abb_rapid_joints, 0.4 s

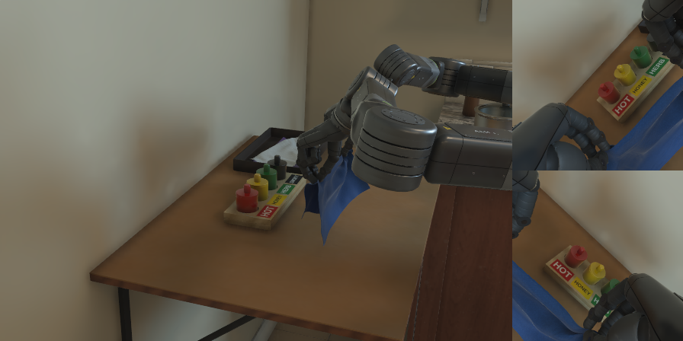R joints 86 34 -74 114 -122 89 -115, 471 -69 1063, 0 0 -100, 98 19 0, 0, tips 17 38 123, 24 51 125, 3 44 123, -10 43 56, -22 42 51. L joints 104 43 -94 118 67 -74 68, 462 108 1063, 0 0 -100, -98 21 0, 0, tips 17 -48 121, 24 -59 125, 5 -54 124, -10 -43 56, -22 -42 51. Torso joints 320. Base. Camera 126 1240 1531, 36 -86 -36, -92 -39 1
T_ROB_R: MoveAbsJ [86.5,33.9,-73.5,114.2,-122.4,89.1,-115.0], vmax, fine, tool0;
T_ROB_R: g_MoveTo 0.0;
T_ROB_R: Set_thumb [17.5,37.6,122.9];
T_ROB_R: Set_index [23.5,50.7,124.8];
T_ROB_R: Set_middle [3.1,44.4,123.0];
T_ROB_R: Set_ring [-9.8,43.0,56.1];
T_ROB_R: Set_little [-21.7,41.6,51.0];
T_ROB_L: MoveAbsJ [104.5,42.7,-94.3,118.0,66.7,-73.5,68.1], vmax, fine, tool0;
T_ROB_L: g_MoveTo 0.0;
T_ROB_L: Set_thumb [17.5,-47.7,120.8];
T_ROB_L: Set_index [24.4,-58.6,125.2];
T_ROB_L: Set_middle [5.3,-54.3,123.9];
T_ROB_L: Set_ring [-10.1,-43.0,55.8];
T_ROB_L: Set_little [-22.0,-42.1,50.9];
Set_torso [320.4];
Set_base [0.0,0.0,0.0];

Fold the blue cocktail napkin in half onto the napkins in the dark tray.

T_ROB_R: MoveAbsJ [86.5,33.8,-73.5,114.2,-122.4,89.2,-114.9], vmax, fine, tool0;
T_ROB_R: Set_thumb [17.2,53.6,116.2];
T_ROB_R: Set_index [21.0,42.0,121.3];
T_ROB_R: Set_middle [4.7,39.6,120.0];
T_ROB_R: Set_ring [-10.1,42.8,56.5];
T_ROB_R: Set_little [-21.3,41.5,51.4];
T_ROB_L: MoveAbsJ [104.5,42.8,-94.3,118.1,66.7,-73.5,68.1], vmax, fine, tool0;
T_ROB_L: Set_thumb [17.5,-58.2,115.8];
T_ROB_L: Set_index [21.8,-48.2,120.8];
T_ROB_L: Set_middle [5.2,-47.6,120.5];
T_ROB_L: Set_ring [-10.0,-42.6,55.9];
T_ROB_L: Set_little [-21.6,-42.1,50.8];
Set_base [37.7,-115.0,-0.2];
